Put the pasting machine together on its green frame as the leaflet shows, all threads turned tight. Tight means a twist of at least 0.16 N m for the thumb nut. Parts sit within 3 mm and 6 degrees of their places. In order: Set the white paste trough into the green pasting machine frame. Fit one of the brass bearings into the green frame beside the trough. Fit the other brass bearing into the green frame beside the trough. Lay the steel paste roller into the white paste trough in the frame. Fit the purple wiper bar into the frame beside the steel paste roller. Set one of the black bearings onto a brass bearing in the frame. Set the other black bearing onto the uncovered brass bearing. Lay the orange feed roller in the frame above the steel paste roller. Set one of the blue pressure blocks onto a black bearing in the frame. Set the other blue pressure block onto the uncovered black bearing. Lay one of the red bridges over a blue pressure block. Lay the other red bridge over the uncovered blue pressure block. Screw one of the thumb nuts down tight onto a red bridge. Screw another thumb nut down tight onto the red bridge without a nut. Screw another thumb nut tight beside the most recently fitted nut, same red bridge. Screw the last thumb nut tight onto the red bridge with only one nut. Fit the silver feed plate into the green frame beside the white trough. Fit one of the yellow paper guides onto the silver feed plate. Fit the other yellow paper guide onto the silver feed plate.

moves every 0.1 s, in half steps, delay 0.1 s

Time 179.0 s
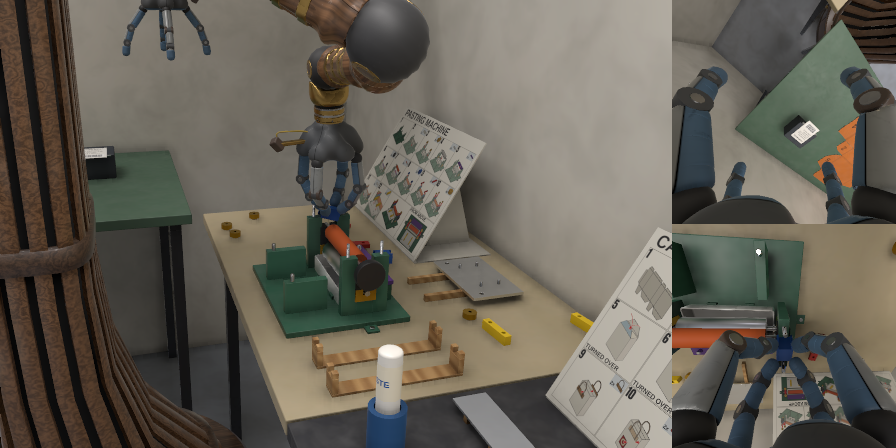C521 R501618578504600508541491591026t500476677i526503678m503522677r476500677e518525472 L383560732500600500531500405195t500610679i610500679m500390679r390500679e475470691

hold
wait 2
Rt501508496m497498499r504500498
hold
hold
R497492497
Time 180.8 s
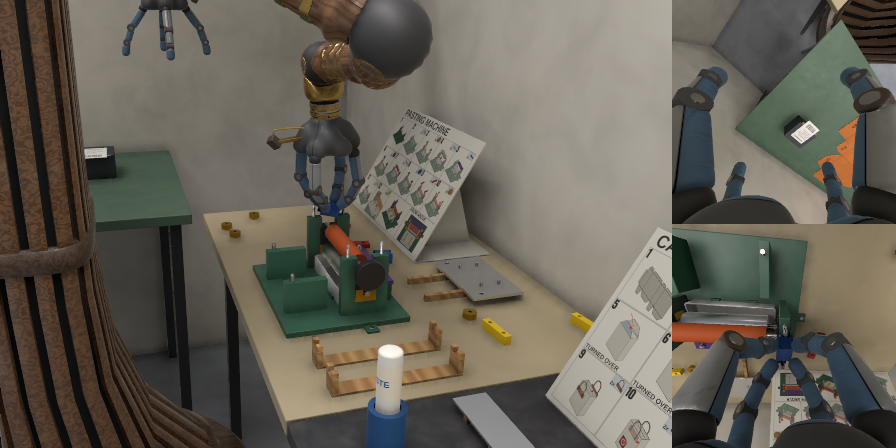C521 R501616578508599507538490592028t500475677i526503678m501523677r475499677e519524473 L383560732500600500531500405195t500610679i610500679m500390679r390500679e475470691

R497508497
R497508497
R499510498t501508496m498498499r505502498
R499512498
R499498498
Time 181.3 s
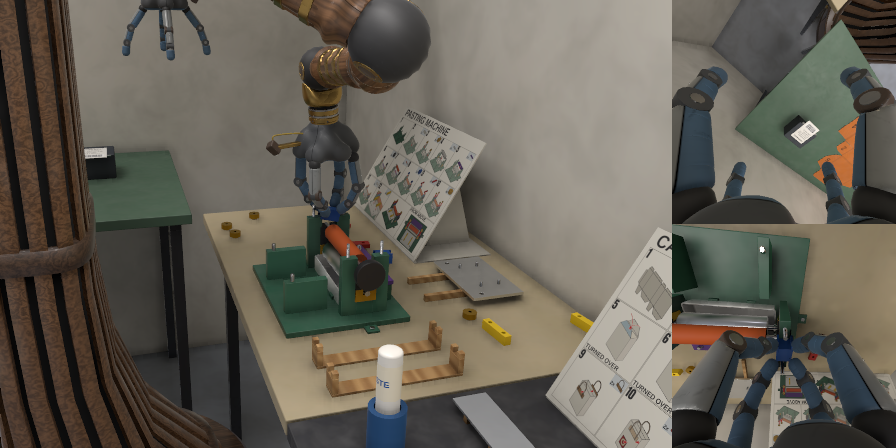C521 R501618578508599507538490592028t500475677i526503678m500523677r476499677e519525474 L383559732500600500531500405195t500610679i610500679m500390679r390500679e475470691

hold
R500500497
hold
hold
hold
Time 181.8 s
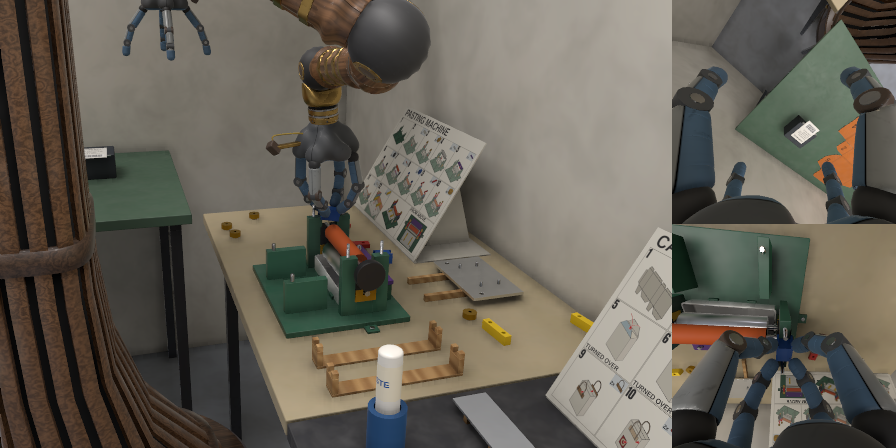C521 R501618578509599507538490592028t500475677i526502678m500523677r476499677e518525474 L383560732500600500531500405195t500610679i610500679m500390679r390500679e475470691

R500472497
R499444498
R493436504
R488446508
R481470514500500497500
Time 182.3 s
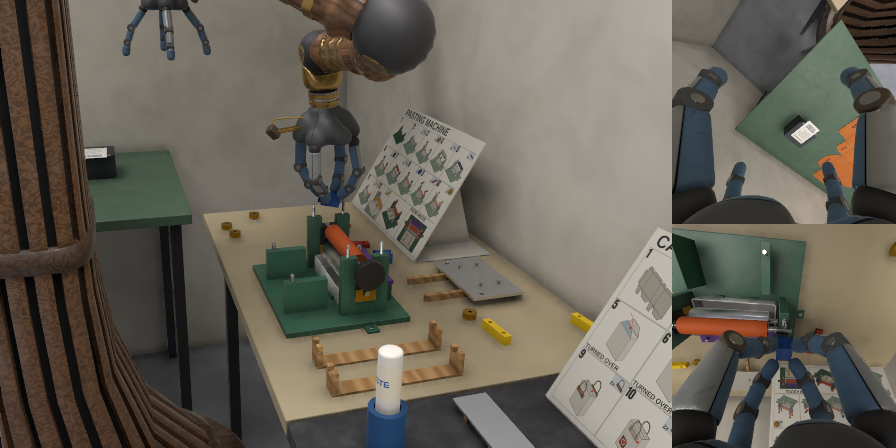C521 R500609578508599507538490592028t500475678i526502678m500523677r476500677e520522474 L383559732500600500531500405195t500610679i610500679m500390679r390500679e475470691

R475496520502500496500e506506532
R470512524502500496500
R466516528502500496500
R464520529503500495500
R466522528502500493500
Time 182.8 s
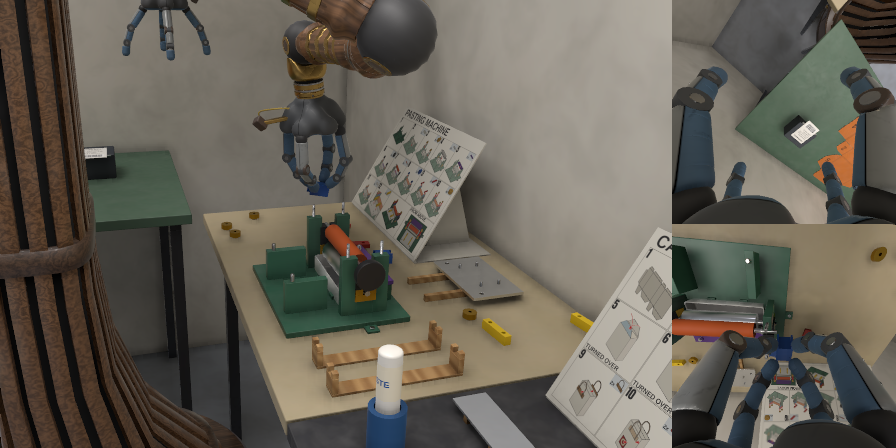C521 R493607584512599508538488592028t500475678i526502678m500523677r476500677e521525482 L383560732500600500531500405195t500610679i610500679m500390679r390500679e475470691

R469522522
R472526519502500496500
R472544522503498495500
R469566525503498495500e482538537
R470584524e476542537
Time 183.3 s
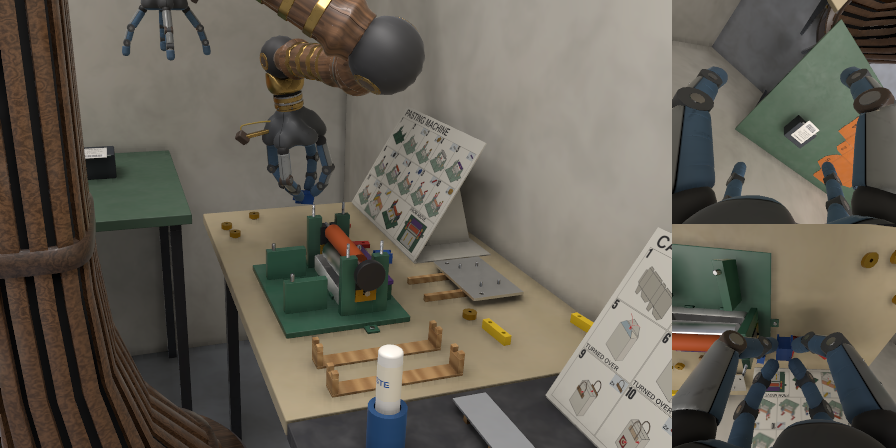C521 R485616592517598509537485592028t500475678i526502678m500523677r476500677e519533493 L383560732500600500531500405195t500610679i610500679m500390679r390500679e475470691

R475594520502500496500e472546532
R482592513e473540521
R491582502e477532510
R496558495503500500500e484520500
R499534496e492510499
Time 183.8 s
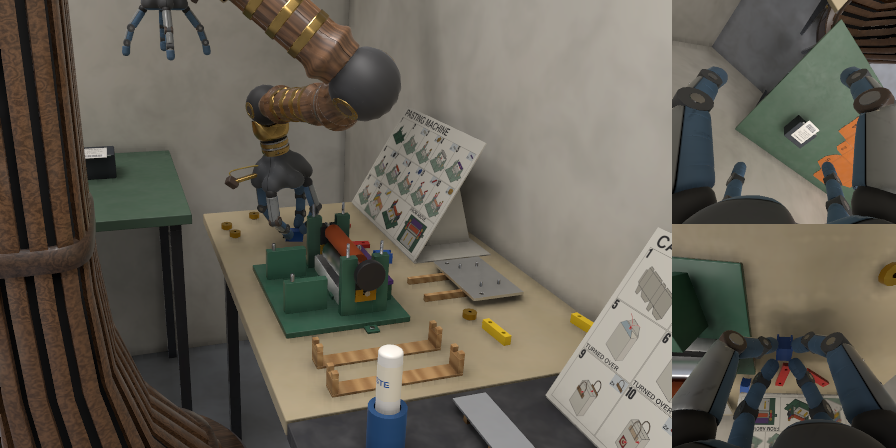C521 R480641597519598510536484592028t500475678i526502678m500523677r476500677e512545501 L383560732500600500531500405195t500610679i610500679m500390679r390500679e475470691

R499522498
R499516498
R499508498
hold
hold
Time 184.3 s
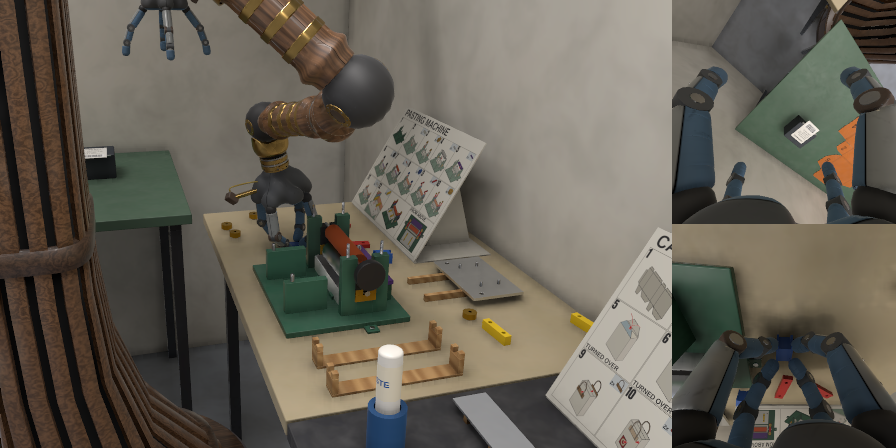C521 R480647597519598511536483592028t500475677i526502678m501523677r476500677e510547501 L383560732500600500531500405195t500610679i610500679m500390679r390500679e475470691

hold
R499500498500500500500
hold
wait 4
R499498498
R499498498500500500500
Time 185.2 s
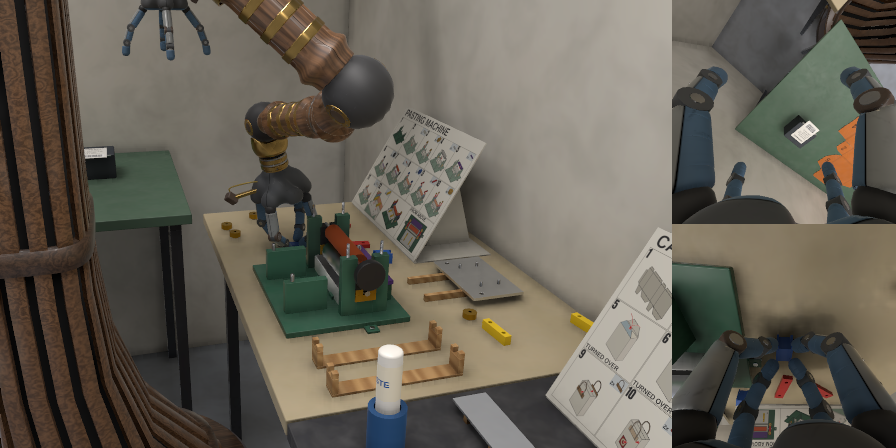C521 R480647597520597510536483592028t500475677i526502678m500523677r476500677e510547501 L383560732500600500531500405195t500610679i610500679m500390679r390500679e475470691

hold
hold
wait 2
Rt501507497i490496495m499498499r503500498
Rt500503499i496497499m500499500r501500500
Rt500499500i501500500m500501500r499500500
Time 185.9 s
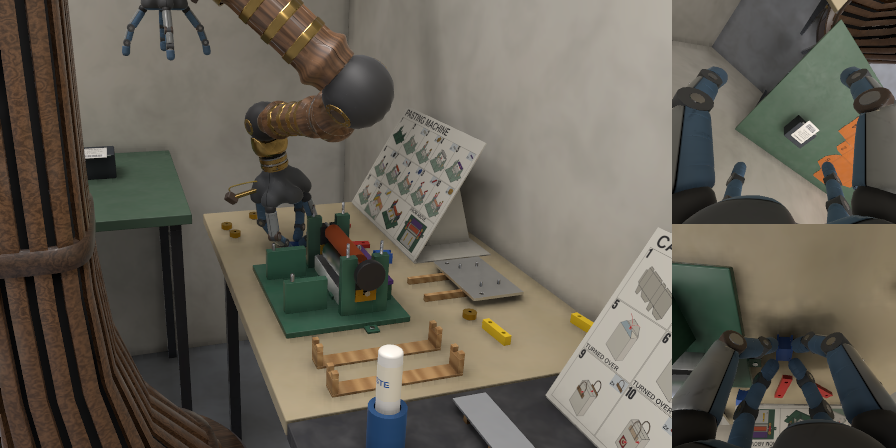C521 R480647597520597510536483592028t500475677i526503678m500523677r476500677e510547501 L383560732500600500531500405195t500610679i610500679m500390679r390500679e475470691

Ri501499500
Rt500498499i501499499m500503500r497500500
Rt500498499i502499499m500503500r497500500
Rt500496500i504499500m500504500r496500500
hold
